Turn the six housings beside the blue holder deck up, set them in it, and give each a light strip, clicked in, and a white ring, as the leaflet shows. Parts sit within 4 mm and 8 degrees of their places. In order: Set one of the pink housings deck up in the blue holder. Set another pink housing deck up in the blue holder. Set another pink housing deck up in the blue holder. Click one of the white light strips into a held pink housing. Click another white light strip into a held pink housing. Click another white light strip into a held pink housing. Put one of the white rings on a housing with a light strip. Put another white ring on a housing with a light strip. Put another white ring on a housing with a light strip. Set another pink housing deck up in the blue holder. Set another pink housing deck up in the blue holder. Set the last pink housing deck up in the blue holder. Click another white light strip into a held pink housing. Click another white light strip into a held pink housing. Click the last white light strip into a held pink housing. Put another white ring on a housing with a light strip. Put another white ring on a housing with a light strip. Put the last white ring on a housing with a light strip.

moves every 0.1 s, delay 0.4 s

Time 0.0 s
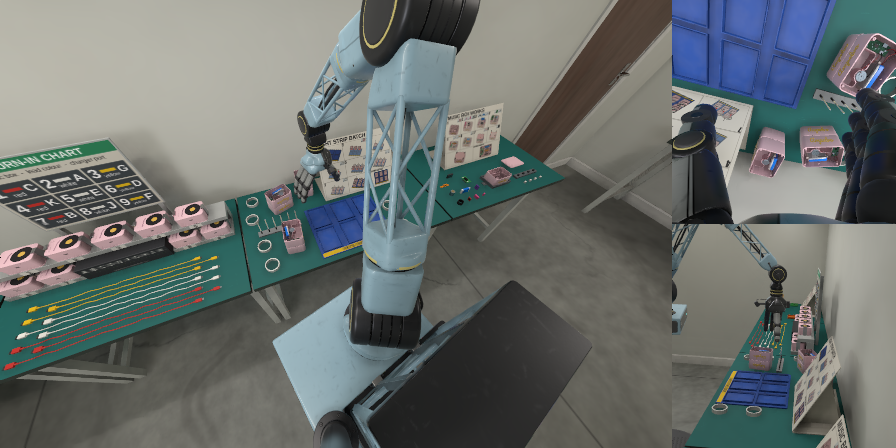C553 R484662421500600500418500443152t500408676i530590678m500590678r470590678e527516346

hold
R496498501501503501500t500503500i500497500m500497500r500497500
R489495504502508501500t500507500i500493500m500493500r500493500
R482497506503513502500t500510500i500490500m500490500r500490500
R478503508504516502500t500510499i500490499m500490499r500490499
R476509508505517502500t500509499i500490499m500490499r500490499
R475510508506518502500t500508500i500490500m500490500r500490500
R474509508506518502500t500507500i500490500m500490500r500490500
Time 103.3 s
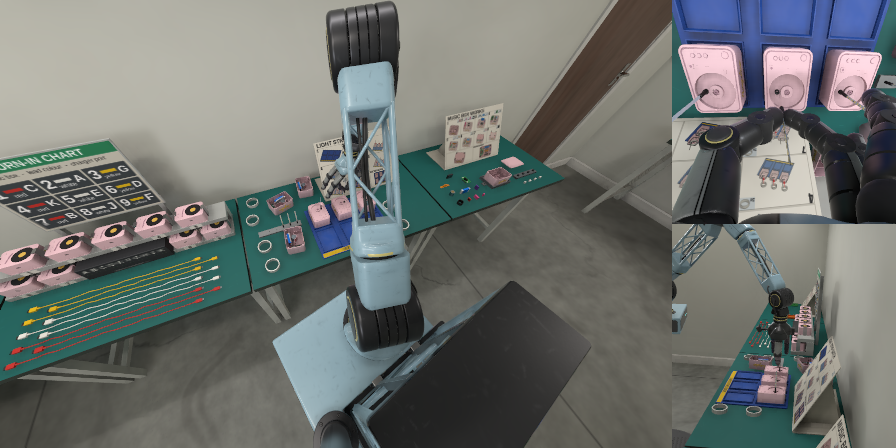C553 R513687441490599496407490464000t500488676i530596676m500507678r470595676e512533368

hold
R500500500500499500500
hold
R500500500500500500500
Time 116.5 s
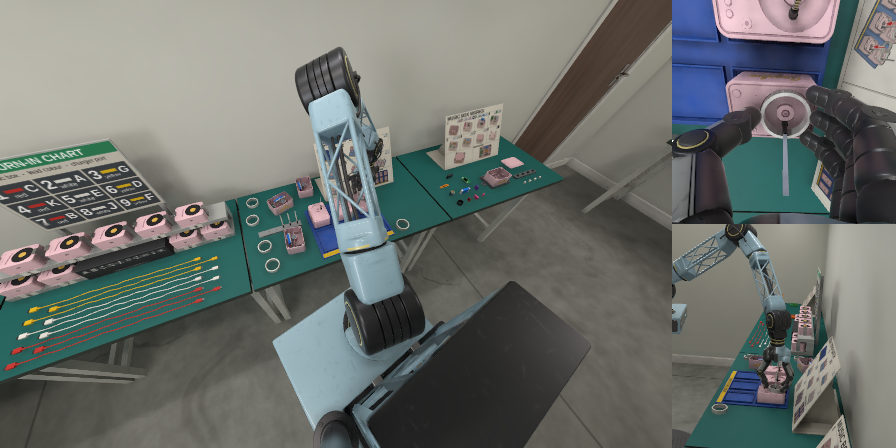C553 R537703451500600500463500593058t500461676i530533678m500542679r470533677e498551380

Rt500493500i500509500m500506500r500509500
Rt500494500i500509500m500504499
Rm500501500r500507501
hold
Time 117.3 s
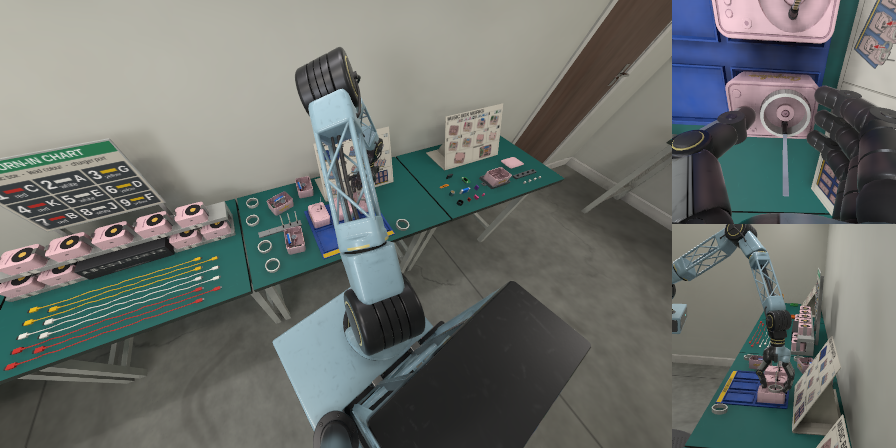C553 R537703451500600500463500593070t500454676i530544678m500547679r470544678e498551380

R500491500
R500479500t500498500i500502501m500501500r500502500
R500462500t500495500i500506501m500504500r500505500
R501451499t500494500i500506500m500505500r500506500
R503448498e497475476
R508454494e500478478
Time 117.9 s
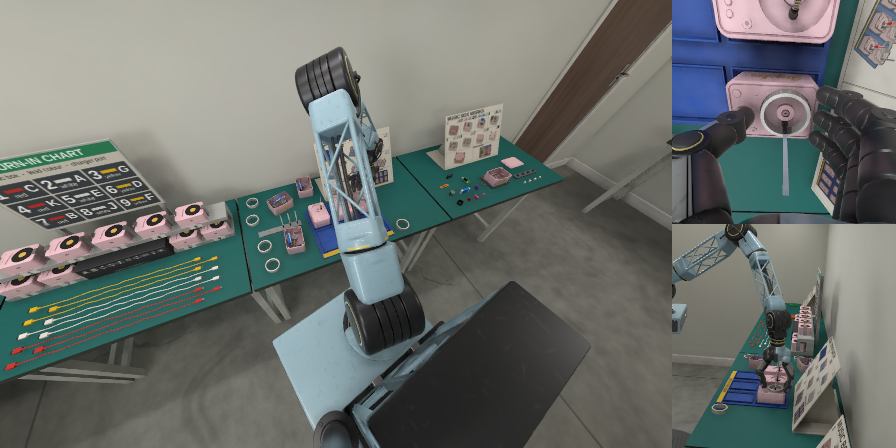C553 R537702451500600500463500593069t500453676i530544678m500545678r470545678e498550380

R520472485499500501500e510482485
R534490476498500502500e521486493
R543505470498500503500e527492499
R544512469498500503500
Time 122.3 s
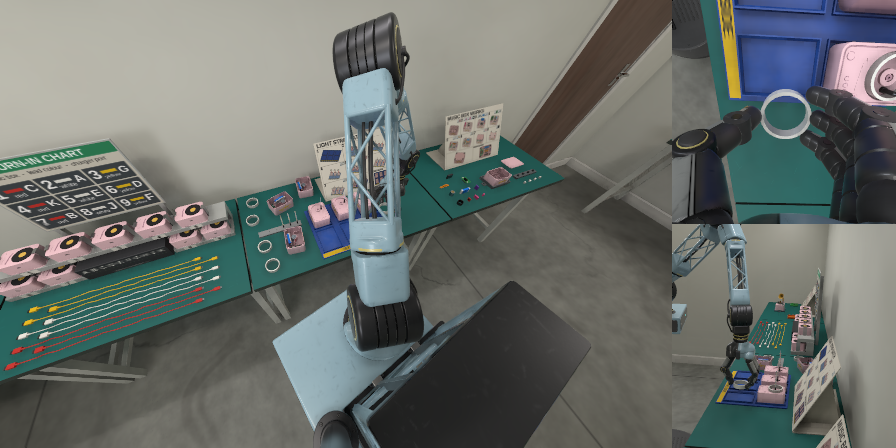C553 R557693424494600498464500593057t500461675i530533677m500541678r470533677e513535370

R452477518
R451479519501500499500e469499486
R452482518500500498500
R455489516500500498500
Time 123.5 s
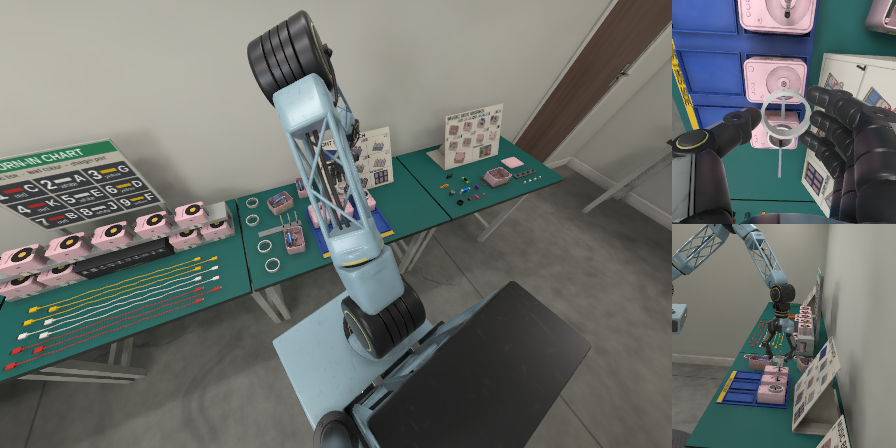C553 R510683441500600500463500593057t500461675i530533677m500541678r470533677e483536361

R499516499
R500507500
hold
hold
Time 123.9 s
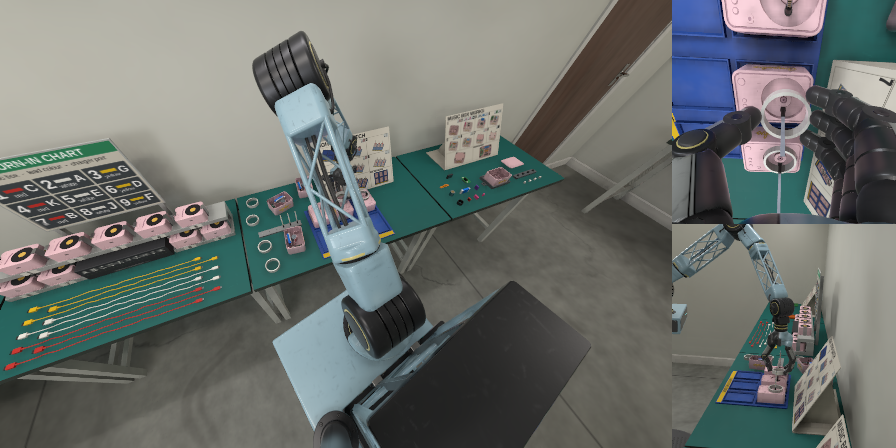C553 R510696441500600500463500593057t500461675i530533677m500541678r470533677e482542366

Rt500506499m500490499
R500500499m500491499r500501500
R500502498m500490499
R499505496m500489498
R499506497
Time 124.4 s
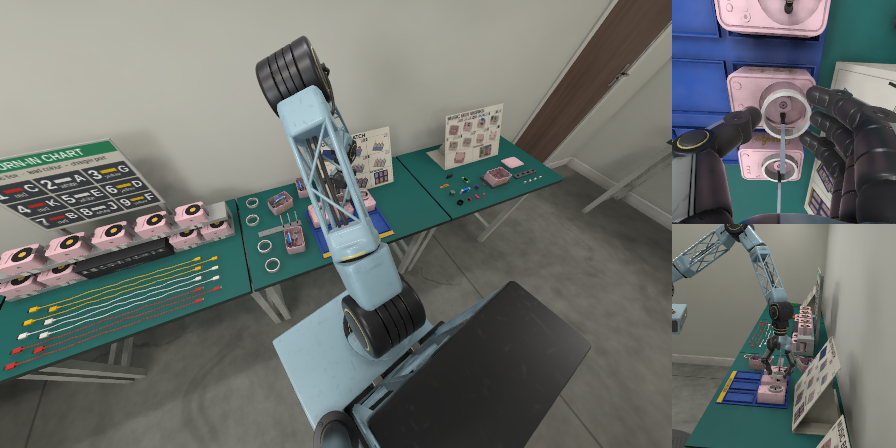C553 R510699441500600500463500593057t500461676i530533677m500541678r470532677e482544368

R499505499
R499503500
R498502499
R499503499
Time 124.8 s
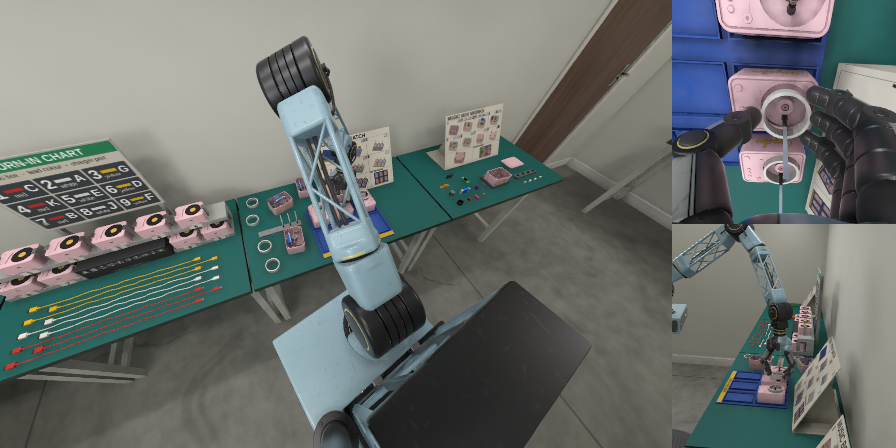C553 R509700440500600500463500593057t500461676i530533677m500541678r470532677e482544369

R500504499t500505499m500492499
R500503500t500502500m500497500
R500501500t500499500m500501500
Ri500501500r500501500
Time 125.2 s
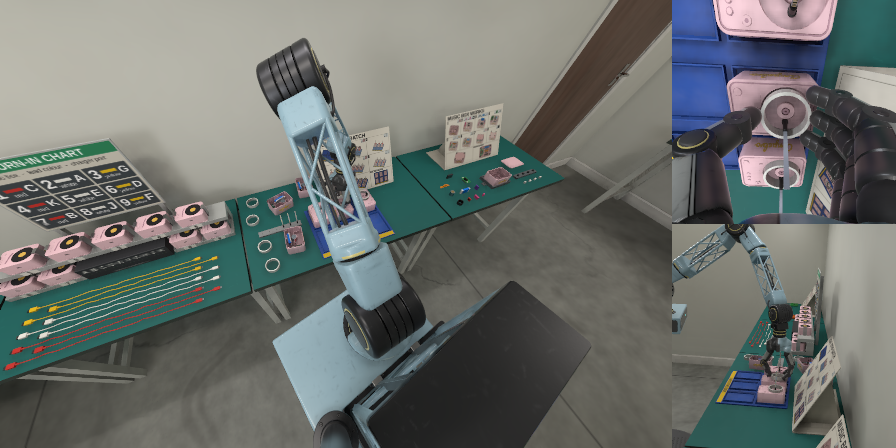C553 R509702440500600500463500593057t500461676i530533677m500541678r470533677e482545369

Rt500499500i500502500m500501500r500502500
Rt500499500m500501500
Rt500496500i500504500m500503500r500504500
Rt500492500i500509501m500507500r500509501
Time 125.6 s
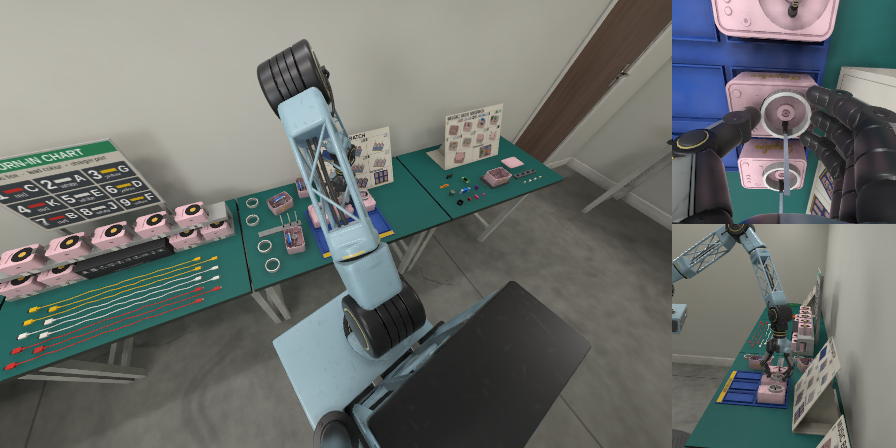C553 R509703440500600500463500593059t500460676i530533677m500543678r470533677e482545370

Rt500491500i500509501m500506500r500509501
Rt500492500m500502500
Rt500494500i500504500m500499500r500504500
Rt500498500i500502500m500497500r500503500
Rt500499500m500497500
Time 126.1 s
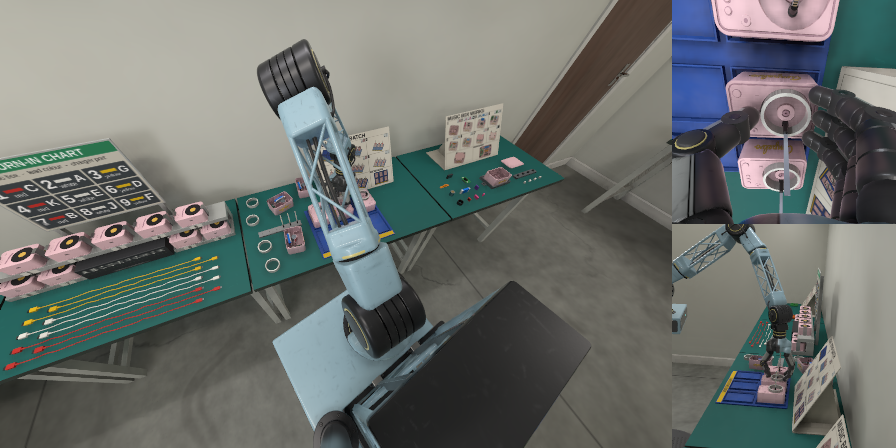C553 R509703440500600500463500593065t500458676i530537677m500546678r470537677e482545370

Rt500501500m500497500r500501500
hold
hold
R500491500t500501500
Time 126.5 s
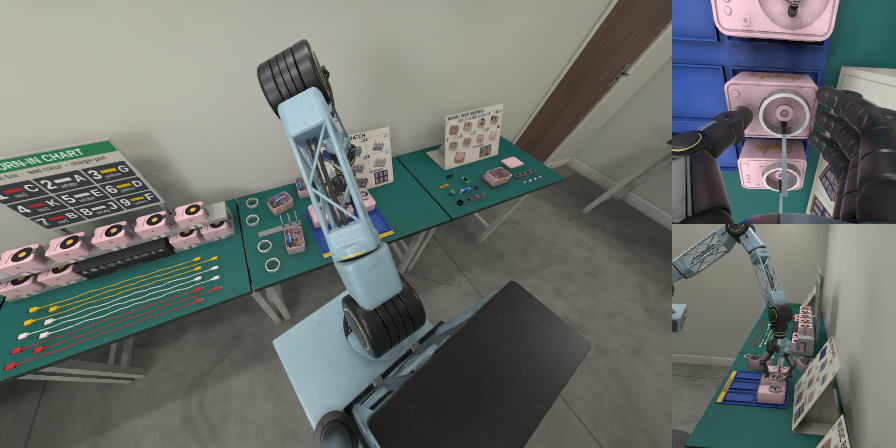C553 R509703440500600500463500593071t500451676i530544678m500546678r470544678e482545370

R500479500t500499500i500503500m500502499r500503500
R500461500t500495500i500506500m500506499r500506500
R498451499i500506500
R494450496499497500500m500504500e497475471
R487458491499494500500
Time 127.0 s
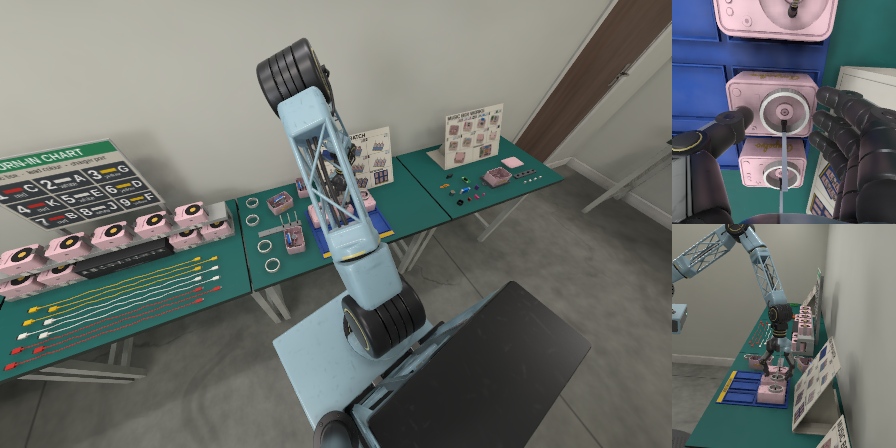C553 R509699439500600500463500593070t500452676i530545678m500545678r470545678e482543367

R476471485499490500500
R468483480499487501500
R460494475499483501500
R455501471499481501500
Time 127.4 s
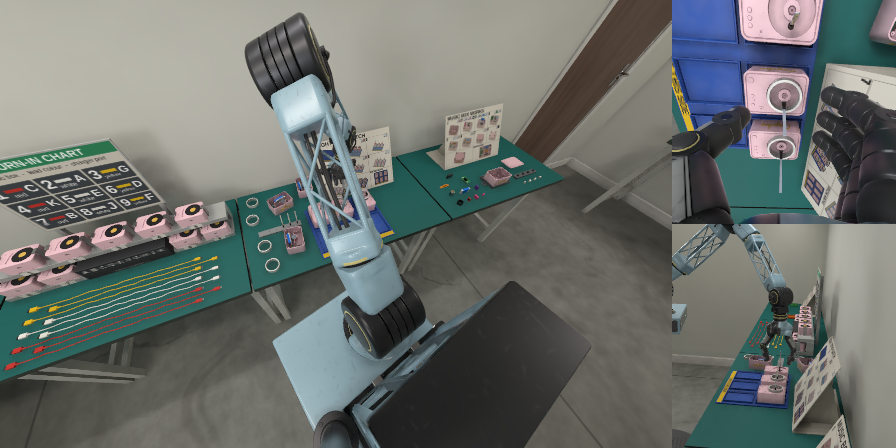C553 R506680438499600500460499591079t500448676i530550678m500550678r470550678e482532356

R452504469498480501500e489493481
R452506469498480501500e488495483
R453508470498480501500e489496485
R453509470499480501500e490497487
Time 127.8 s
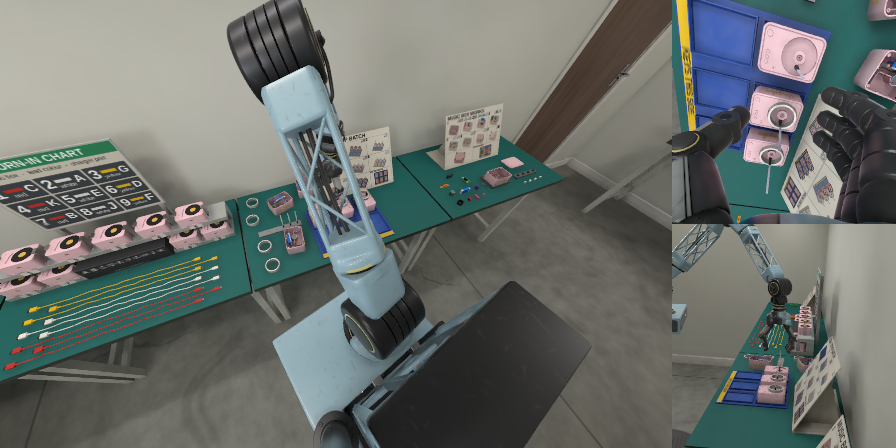C553 R491676428498600499440500580080t500447676i530550678m500551678r470550678e480526346

R453510470499481501500e489499489
R453511470498481501500e487501491
R454513470498480501500e486504493
R453514470498480501500e485505494
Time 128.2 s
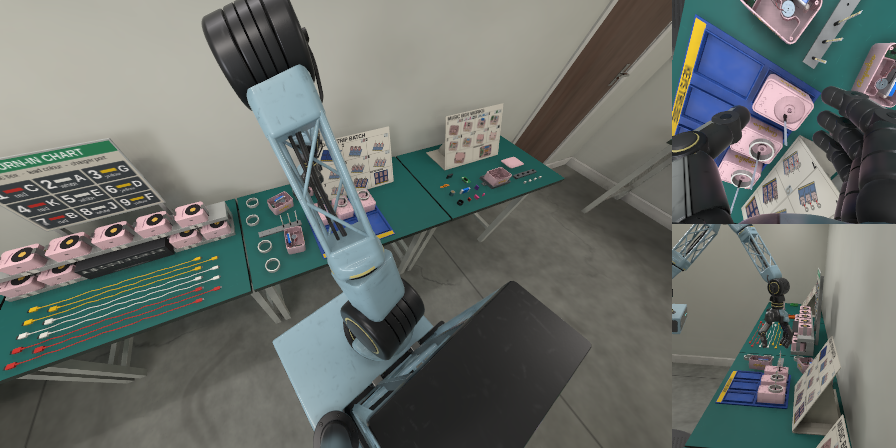C553 R473678417498600497421500562080t500447676i530550678m500551678r470550678e477524341

R453516470498481501500e483507494
R454516471498481501500e482509495
R454518470498481501500e481511496
R454519470498481501500e479512497
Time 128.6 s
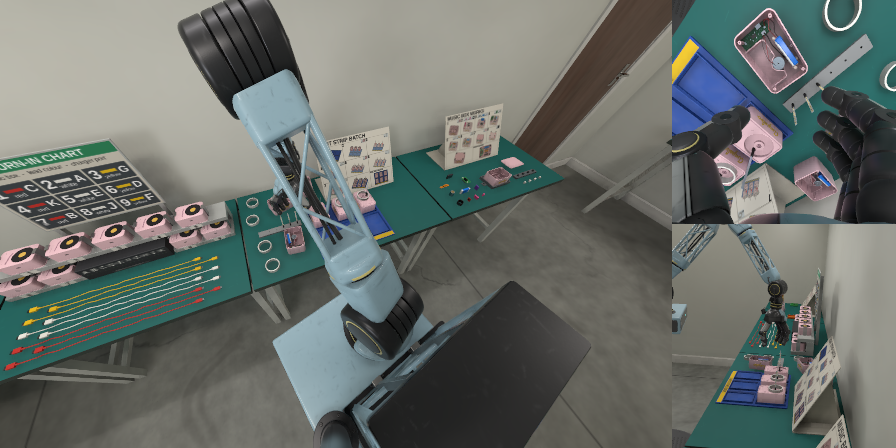C553 R454684404498600494407501537080t500447676i530550678m500551678r470550678e471525337

R456521472499481501500e478514498
R460523475499483501500e478516499
R473525482499489501500
R486525490499495501500
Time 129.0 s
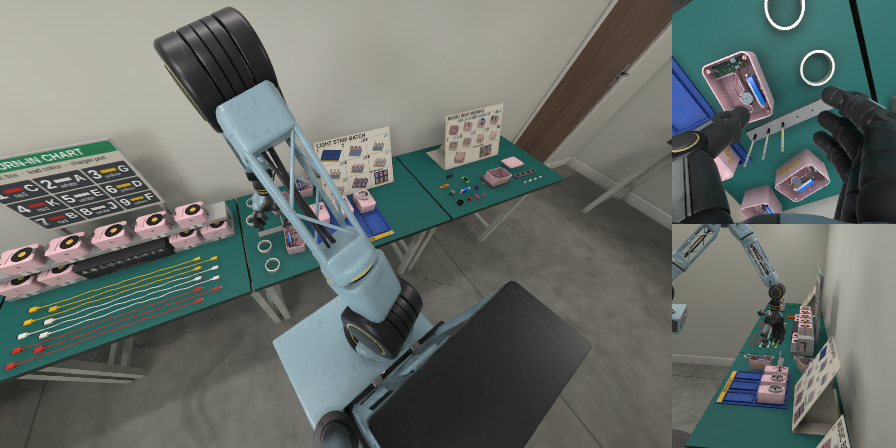C553 R434691392500600491400501510080t500447676i530550678m500551678r470550678e463528334

R496516497500498501500
hold
R500500500500500500500
R501500500
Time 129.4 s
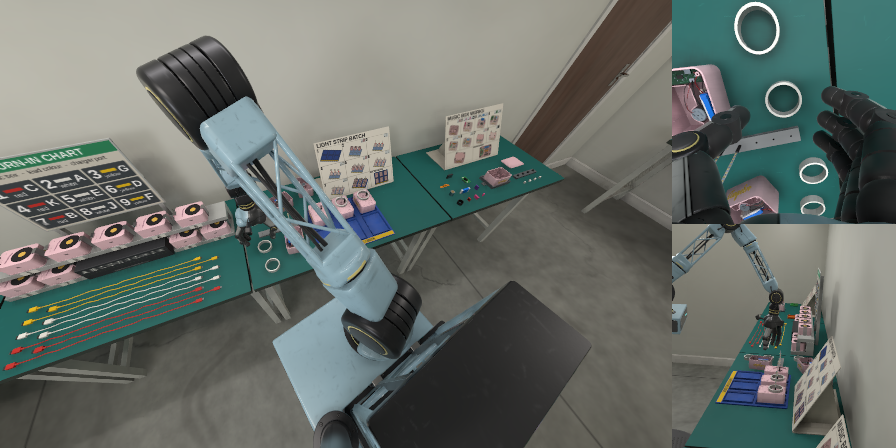C553 R420702383502599489401501488080t500447676i530550678m500551678r470550678e453537335

hold
R501501500
R502508501
R503518502t500502500i500498500m500498500r500498500
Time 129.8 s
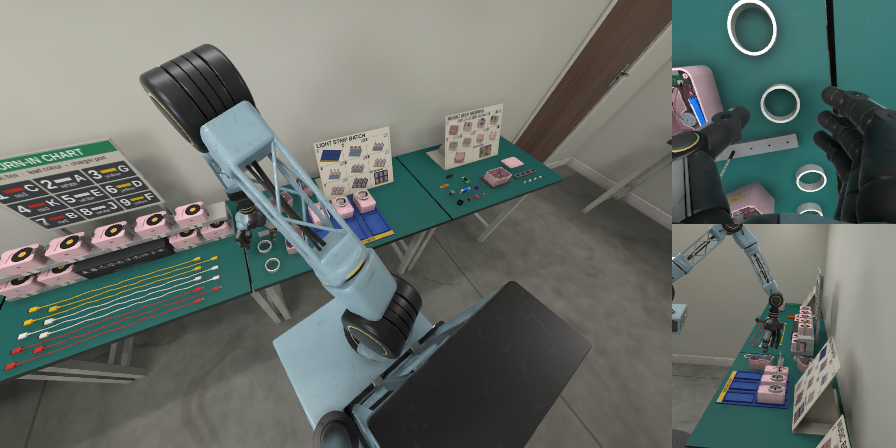C553 R419703382502599489401500488080t500447676i530550678m500551678r470550678e452538336

R503525503t500505500i500495500m500495500r500495500
R502525502501501501500t500509500i500491500m500491500r500491500
R501520501t500511500i500489500m500489500r500489500
R500513500t500507500i500495500m500494500r500495500
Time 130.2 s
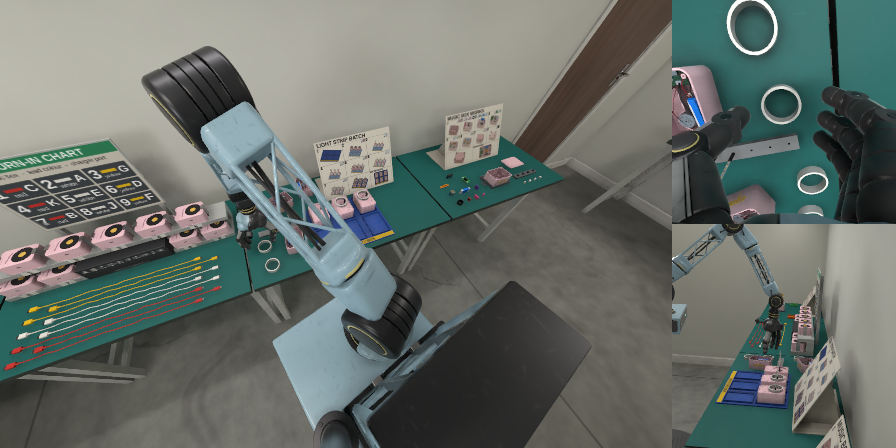C553 R420706383502599489401500488080t500447676i530550678m500551678r470550678e451539337

Rm500499500
Rt500501500i500499500m500499500r500499500
Ri500495500m500495500r500496500
Rm500495500r500495500
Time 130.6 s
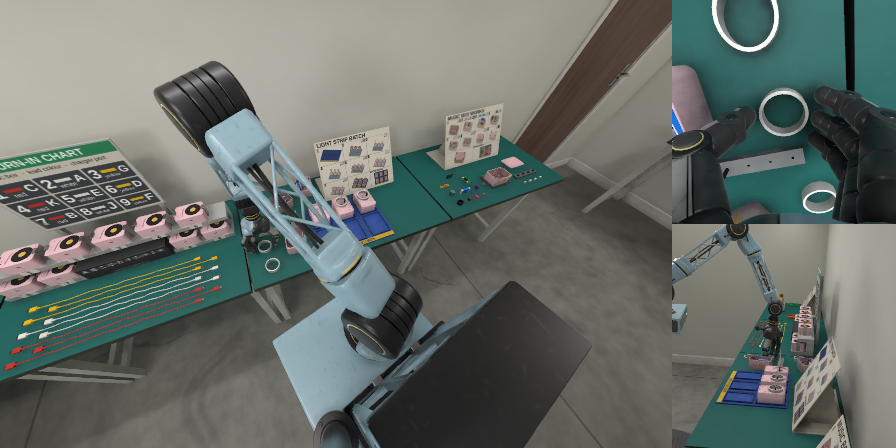C553 R420716383501599490401500489060t500457676i530540678m500541678r470540678e449545342

Rt500502500i500501500m500501500r500501500
R501500500t500505499i500501500m500499500r500500499
Rt500509499i500499500m500498500r500499500
Rt500509498i500497499m500495499
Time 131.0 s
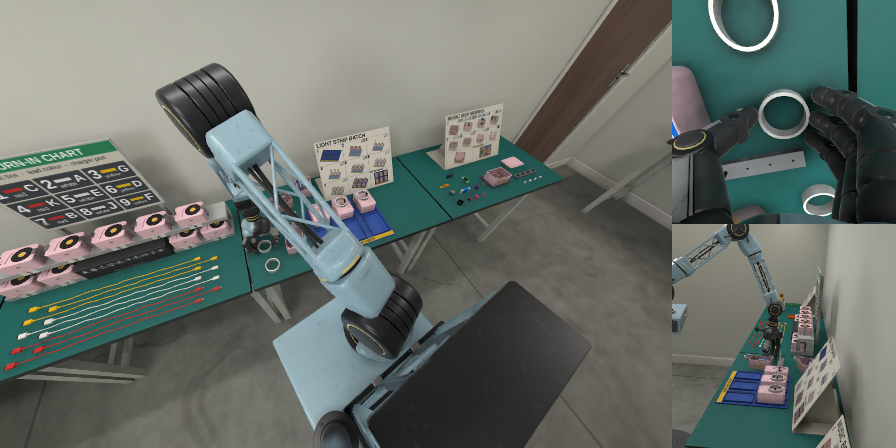C553 R420716383501599490401500489059t500457676i530538678m500540678r470538678e449545343

R501497501t500509499i500496499m500493499r500496500
R507483506i500496500m500491499r500496500
R515468512i500497500e516478492
R525460519501500500500t500507499i500497500m500489499r500497500e523473491
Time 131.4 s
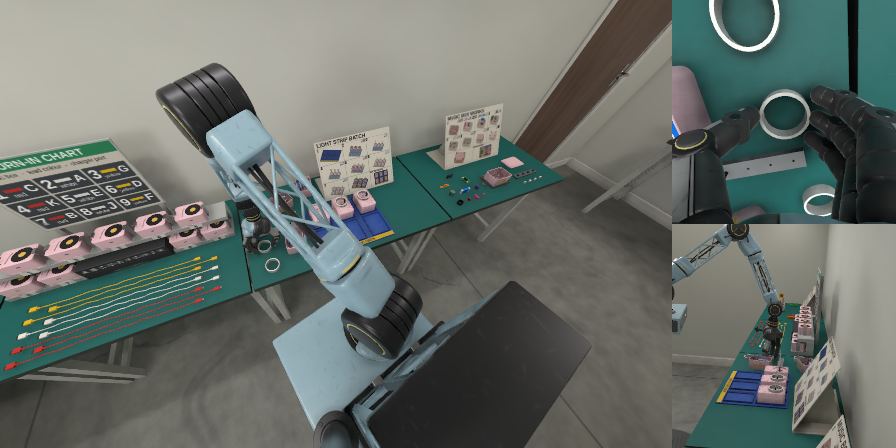C553 R421716383501599490401500489057t500461676i530537678m500541678r470537678e449545343

R530461523501500500500e526474494
R533463525501500500500
R533463525502500500500m500491499
R534465526t500505499
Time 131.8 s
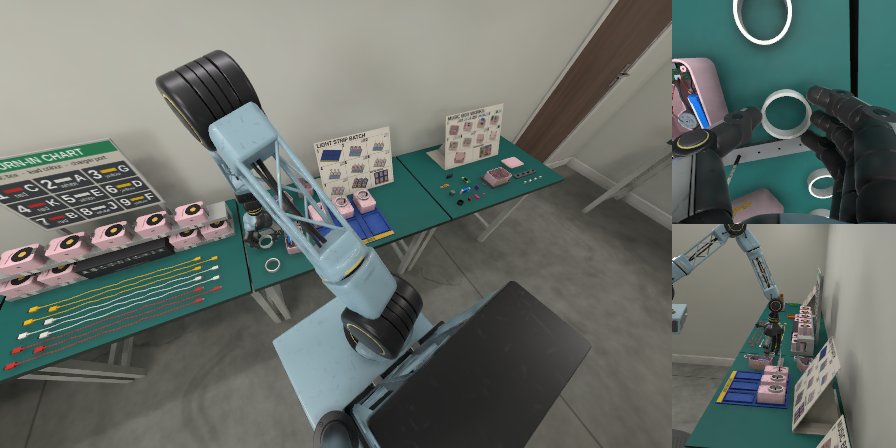C553 R425707387501600490401499489057t500462676i530533678m500542678r470533678e452541341

R535468527502500499500i500501500r500501500
R536473528t500504499m500492498
R537476528502500500500m500492499e521490501
R538479530r500501500e520492504
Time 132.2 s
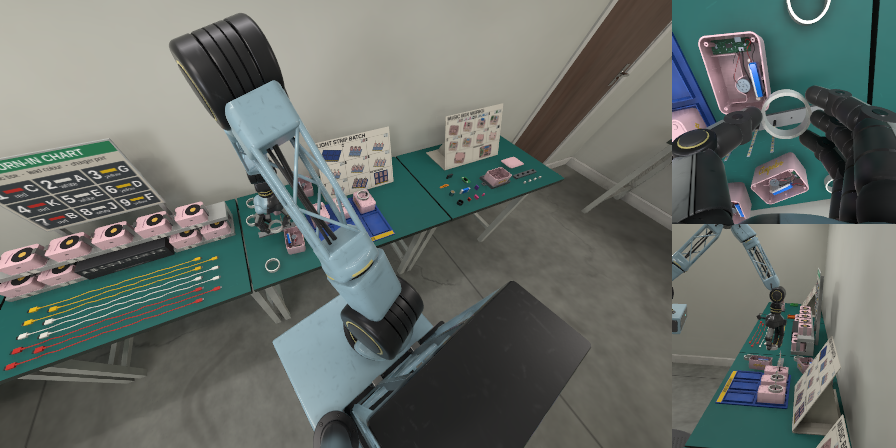C553 R440690398500600493401499489057t500462676i530532677m500542679r470532678e467528339

R540483530502500500500t500505499m500490498e519495507
R542487532t500506499i500499500m500489498r500499500
R542491531502500500500t500507499
R540496531502500500500
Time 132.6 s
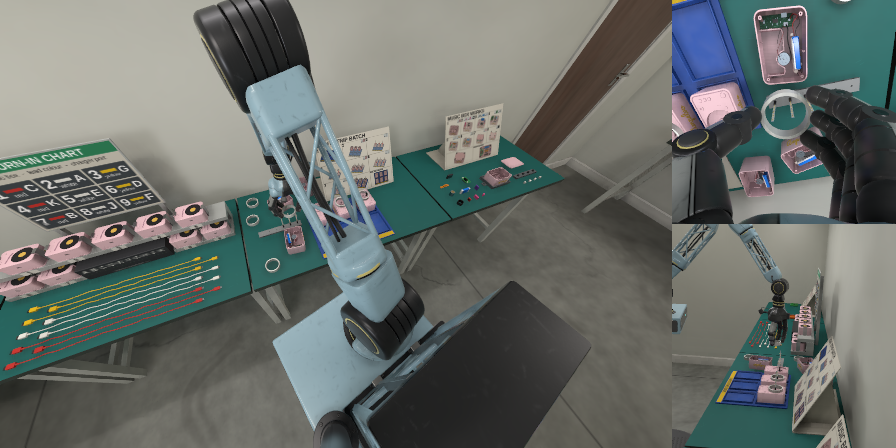C553 R455679410500600496401499488057t500461676i530533677m500542679r470533678e477523340

R538502529502500500500
R529512522502500499500m500491499
R518521515t500506499m500492499r500501500
R506530506t500505499i500501500e494516519
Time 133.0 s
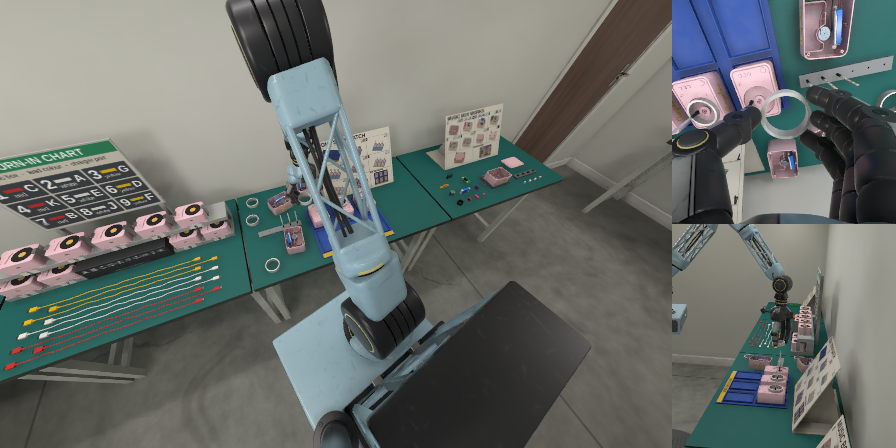C553 R473675423499600498401499488057t500461676i530532677m500541678r470532678e485523345

R500536501501500500500e491518519
R497538498e491518519
R497534498m500490498e493517518
R497525499
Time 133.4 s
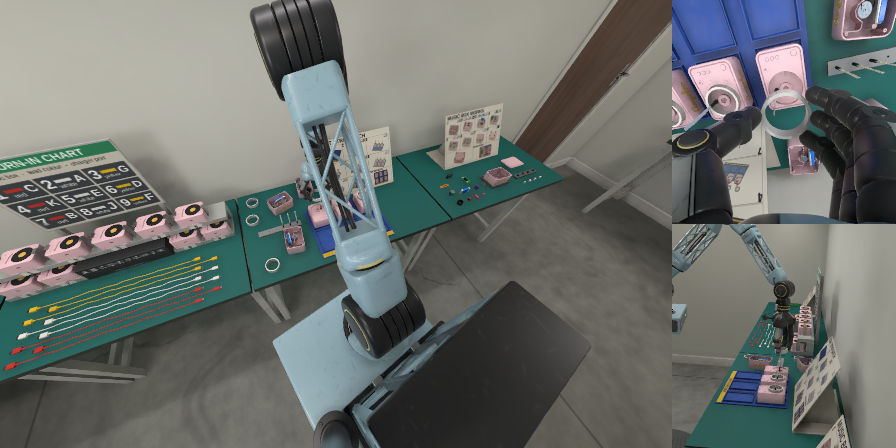C553 R481683430500600499401500488057t500461676i530532677m500542678r470532678e487528353

R498516499t500506499
R500507499i500499500r500499500
Rt500507499
hold
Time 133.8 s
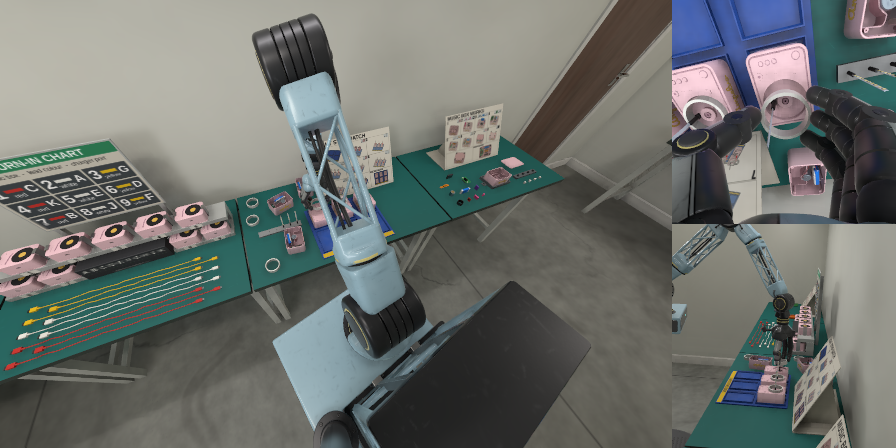C553 R480697429500600500401500488057t500461676i530533677m500541678r470533678e484535360

hold
R500503500t500506499m500492499
R500506500
R501507500t500505499i500501500r500501500
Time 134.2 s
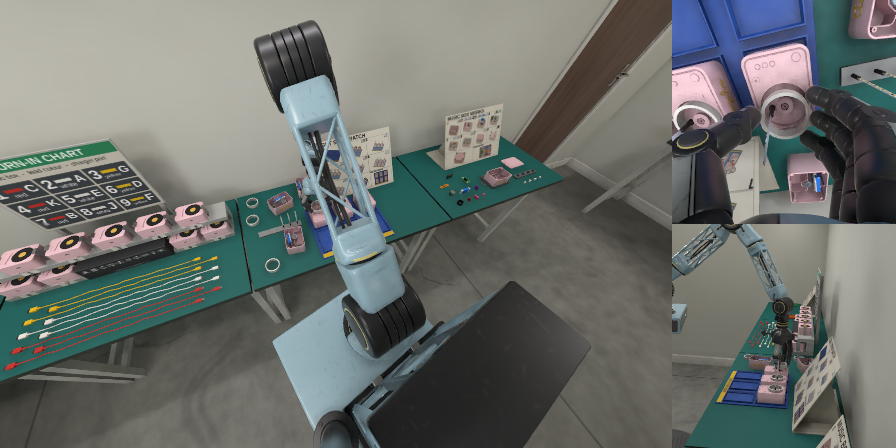C553 R480699429500600500401500488057t500461676i530532677m500541678r470532678e484536362

R500505500
R500503499
R500502498m500490498
R501503498
R501504499m500492499
